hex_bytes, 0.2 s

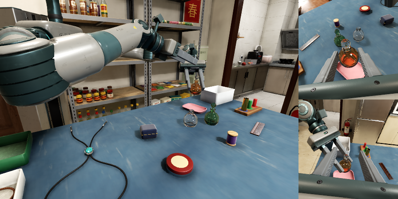R 167 56 667, 80 37 46, 49 2 -87, 60. L 222 182 700, -2 60 -80, -100 0 3, 53. Camera 299, 0 33 94, 100 0 0

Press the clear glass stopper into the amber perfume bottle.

8647FE6F78008008008846EE7FB8D076A7FA86CB03
